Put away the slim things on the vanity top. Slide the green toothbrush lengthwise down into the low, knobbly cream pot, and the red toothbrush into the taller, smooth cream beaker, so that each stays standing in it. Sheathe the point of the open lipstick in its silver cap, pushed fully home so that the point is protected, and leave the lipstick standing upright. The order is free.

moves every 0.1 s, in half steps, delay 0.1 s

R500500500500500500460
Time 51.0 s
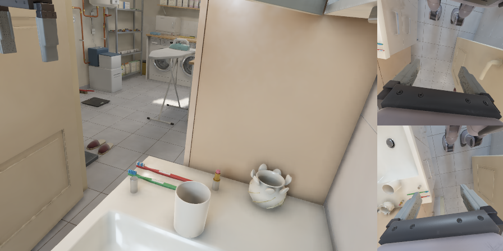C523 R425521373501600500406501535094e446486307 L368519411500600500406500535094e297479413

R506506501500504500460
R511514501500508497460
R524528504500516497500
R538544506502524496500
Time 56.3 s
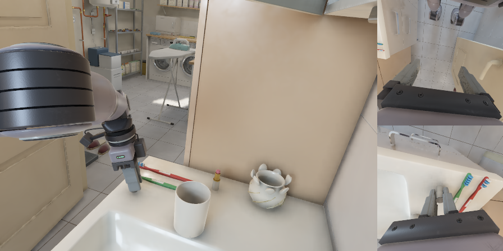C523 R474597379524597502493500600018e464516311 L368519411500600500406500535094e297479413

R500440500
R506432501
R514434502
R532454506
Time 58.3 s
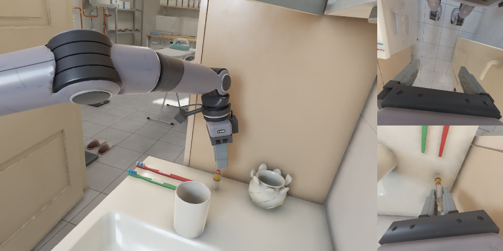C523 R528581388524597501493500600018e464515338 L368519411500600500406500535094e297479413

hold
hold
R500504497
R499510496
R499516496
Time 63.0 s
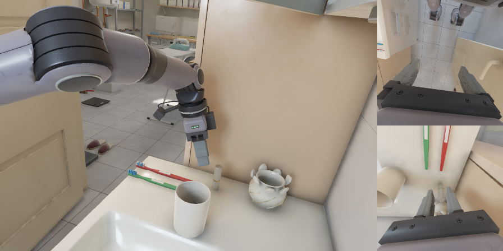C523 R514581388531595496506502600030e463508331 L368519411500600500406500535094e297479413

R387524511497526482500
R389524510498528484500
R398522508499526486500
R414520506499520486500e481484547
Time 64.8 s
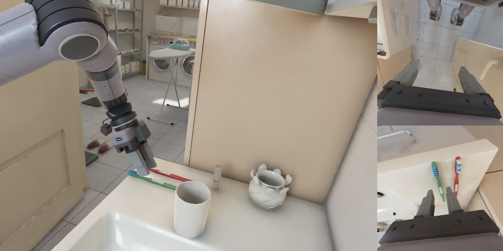C523 R482595390547587483534501594030e457501344 L368519411500600500406500535094e297479413

R510520497
R506512498
R502506499
hold
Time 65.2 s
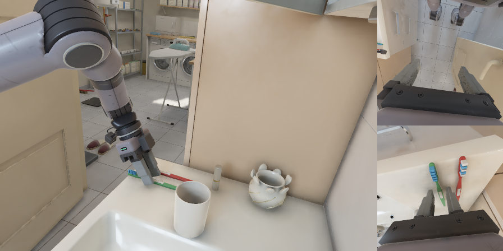C523 R484599389547587483534501594030e458504345 L368519411500600500406500535094e297479413

R500500500
R500500500500498500470
hold
hold
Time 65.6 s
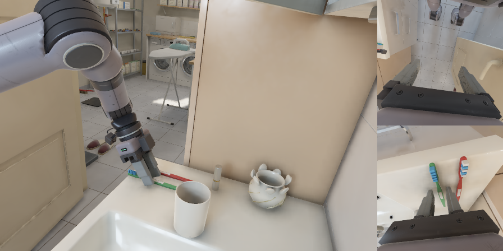C523 R484600389547587483533501594030e458504344 L368519411500600500406500535094e297479413

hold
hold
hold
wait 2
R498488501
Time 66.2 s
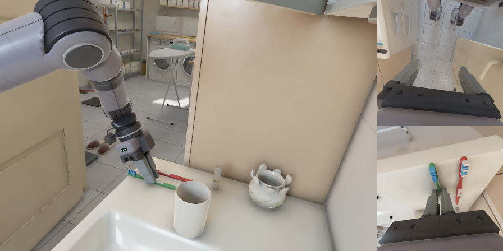C523 R484600389547587483533501594011e458504344 L368519411500600500406500535094e297479413

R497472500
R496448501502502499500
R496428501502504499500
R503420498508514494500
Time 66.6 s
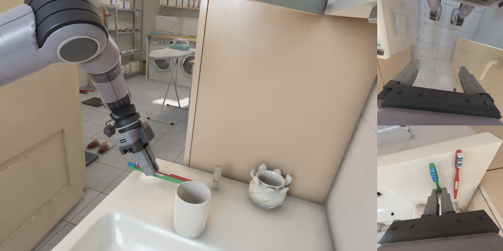C523 R484592389548586484534499594012e458501342 L368519411500600500406500535094e297479413

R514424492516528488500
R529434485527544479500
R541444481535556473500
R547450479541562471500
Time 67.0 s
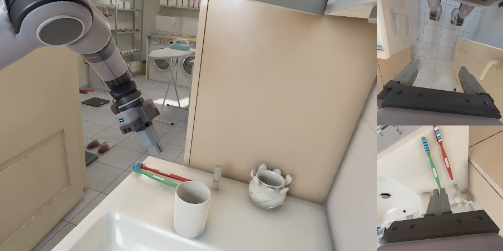C523 R488576387553583484555480581000e455495334 L368519411500600500406500535094e297479413

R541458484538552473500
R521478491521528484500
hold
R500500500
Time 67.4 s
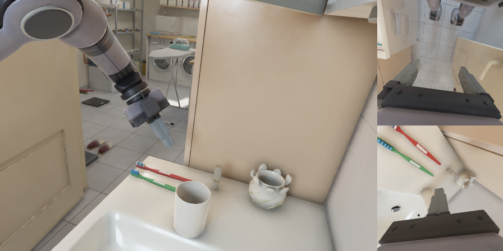C523 R494569384561578485571456555000e454493329 L368519411500600500406500535094e297479413

hold
R498502501500500500530
R494508502495494504500
R486516505491488507500
R479526509486482511500
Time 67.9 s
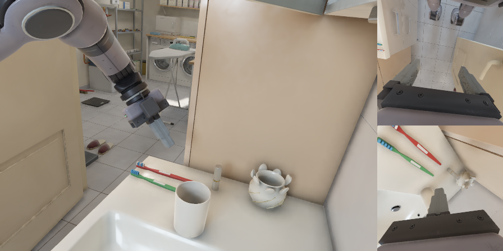C523 R494570385560578484570457557000e454493330 L368519411500600500406500535094e297479413

R474532512480478513500
R471534512478474514500
R471534512481474515500
R471534512481474515500
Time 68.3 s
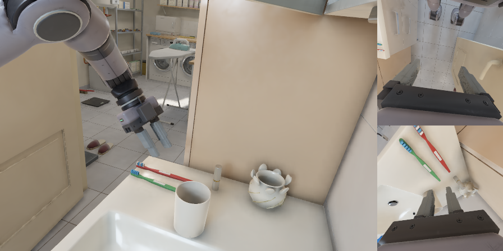C523 R489576387556581483563473573030e455494334 L368519411500600500406500535094e297479413

R471536512482474516500
R473534511482474516500
R473532511484474515500
R479526509487478513500
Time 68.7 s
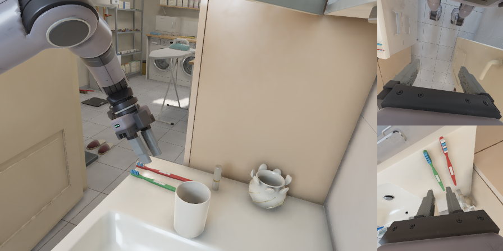C523 R483584389549585481550491586030e455496340 L368519411500600500406500535094e297479413

R485518507492486509500
R492508503495494504500
R498502501498498501500
hold
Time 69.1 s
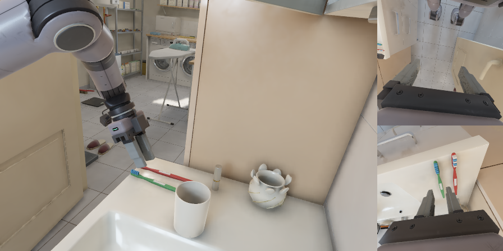C523 R479588391546586480540500592030e455498343 L368519411500600500406500535094e297479413

hold
R505510496
R511520494
R519534493500502500500
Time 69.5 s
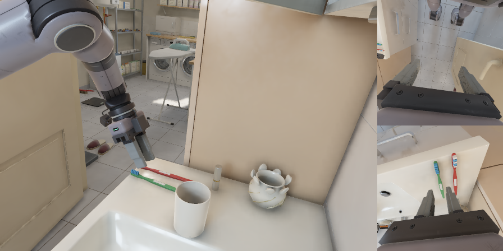C523 R479588391546587480539500592030e456498343 L368519411500600500406500535094e297479413

R522544493
R522542493
R518532494
R511522494
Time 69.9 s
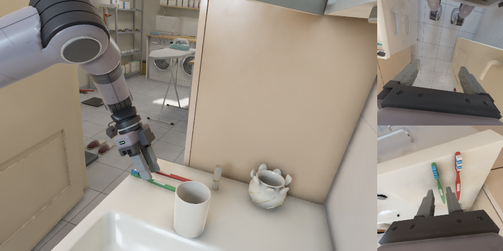C523 R484597389546587480540500592030e458502345 L368519411500600500406500535094e297479413

R506514498
hold
R502504499
R502504499500500500470
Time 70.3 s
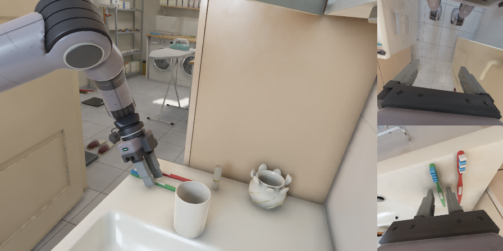C523 R485600388546587480540500592030e458504345 L368519411500600500406500535094e297479413

hold
hold
R503504500502500499500
hold
hold
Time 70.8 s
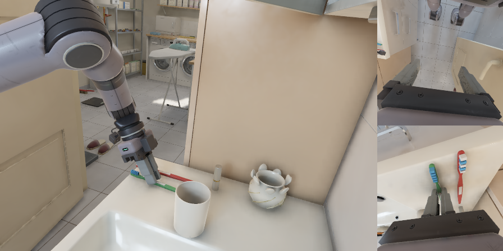C523 R485600388546587480540500592011e458504345 L368519411500600500406500535094e297479413

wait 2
R500492500
R498476501
R496448501
R496428501502502499500
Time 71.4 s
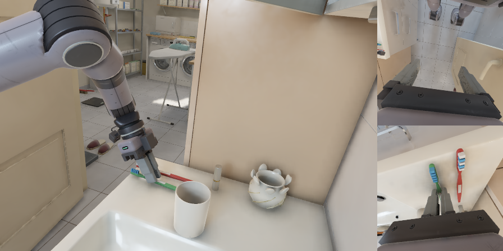C523 R485598388546587480540500591011e458503344 L368519411500600500406500535094e297479413

R502420499508514494500
R514422495515526486500
R529434488523542477500
R539444482534554471500
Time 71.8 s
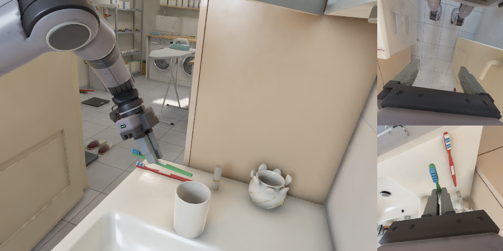C523 R486581388548585481549492587011e456496337 L368519411500600500406500535094e297479413

R544448481541558468500
R548448480544560466500e497492470
R548450480547560466500
R548452480548558468500
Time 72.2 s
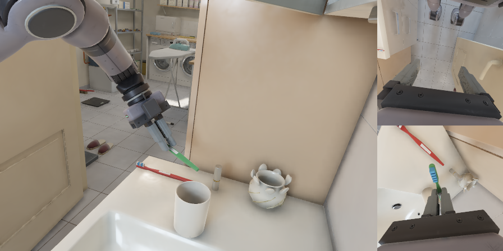C523 R495569384560578482573456552011e454493330 L368519411500600500406500535094e297479413

R552454482551556468500
R557460486556554467500
R564466488558554468500
R568472490558550468500
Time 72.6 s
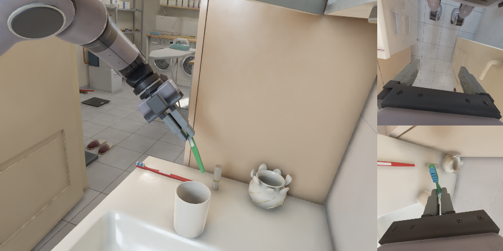C523 R507559380570569484570428497011e454492324 L368519411500600500406500535094e297479413

R575478495560548469500
R580486496562546469500
R586492500564544468500
R590494501567540469500
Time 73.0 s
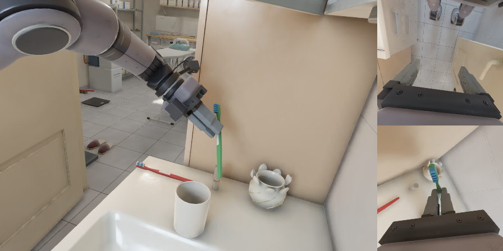C523 R523554379580559485542429443011e457497323 L368519411500600500406500535094e297479413

R591496503568538470500
R588496503569534472500
R584496504568532473500
R575496502562526475500
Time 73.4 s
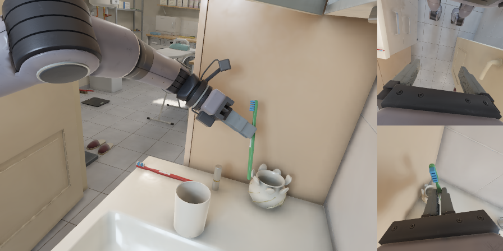C523 R542553379588547488507463407011e462505325 L368519411500600500406500535094e297479413

R555496503545518480500
R535498503530510487500
R515500503515504493500
R506502501504502499500
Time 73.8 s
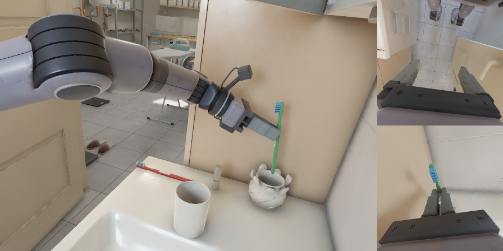C523 R555553380592538490490498401011e464510329 L368519411500600500406500535094e297479413

R500500500
hold
hold
R500508500
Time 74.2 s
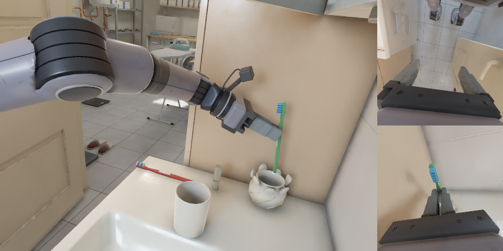C523 R556553380592537490489500401011e464511330 L368519411500600500406500535094e297479413

R503520500
R507536499
R508550501
R508560501
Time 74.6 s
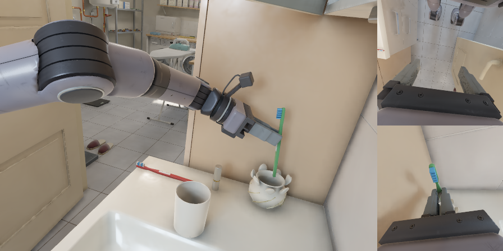C523 R556557380592538490489500401011e464512331 L368519411500600500406500535094e297479413

R507562499
R507554499
R506540501
R503526500
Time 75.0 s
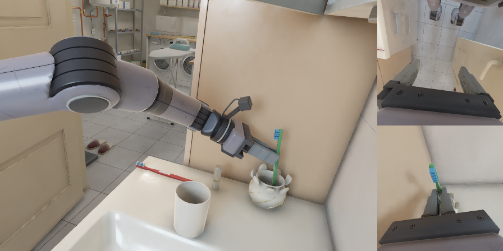C523 R558570380592537490489500401011e465517336 L368519411500600500406500535094e297479413

R502516499500500500519
R502508499
hold
R500500500
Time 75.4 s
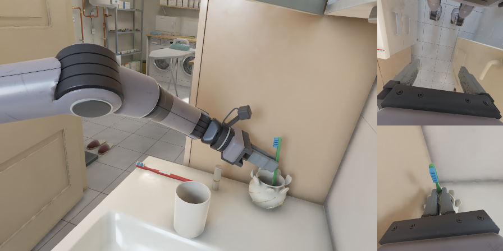C523 R559574379592538490489500401011e465519338 L368519411500600500406500535094e297479413

hold
hold
hold
hold
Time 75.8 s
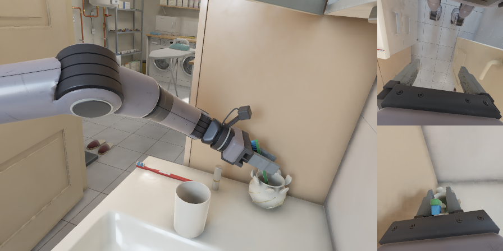C523 R559574379592538490489500401030e465519338 L368519411500600500406500535094e297479413

hold
R496498501
R493498501
R488496501
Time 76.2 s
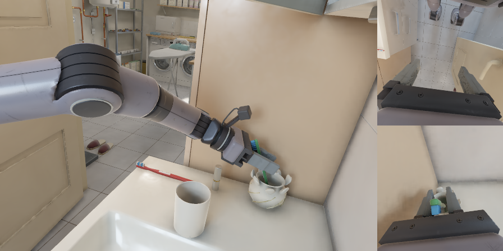C523 R558574380592538490489500401030e465519337 L368519411500600500406500535094e297479413

R484494502
R481492502
R481490502
R478484502
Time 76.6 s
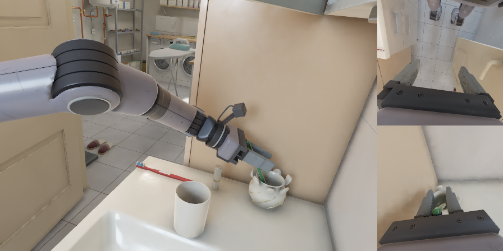C523 R555573380592538490489500401030e465517335 L368519411500600500406500535094e297479413

R471474502
R460452503e497480464
R448438505497498502500
R439450506481492507500
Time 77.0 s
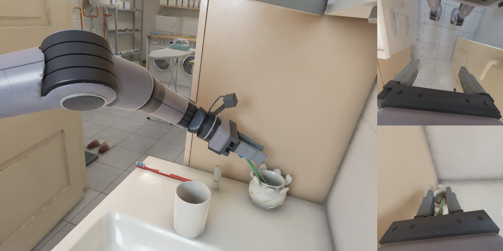C523 R548566380592537490489500401030e465514330 L368519411500600500406500535094e297479413

R434472506463486514500
R429494509446478519500
R426510509436470525500
R425516508431466528500
